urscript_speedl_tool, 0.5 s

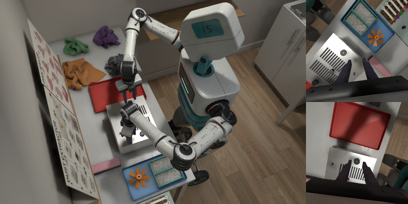R -92 1214 817, 0 100 0, 89 0 45, 43. L -72 1213 581, 0 100 -1, -29 -1 -96, 43. Base. Camera 1386, 3 84 55, 100 -3 0

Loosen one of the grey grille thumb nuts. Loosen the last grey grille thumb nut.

speedl(in_tool([0.000, 0.000, 0.000, 0.00, 0.00, 0.00]), a=5) # right
rq_move(169) # right
speedl(in_tool([0.068, -0.101, 0.001, 0.00, -0.01, 0.55]), a=5) # left
rq_move(169) # left
set_base([0.000, 0.000, 0.000])
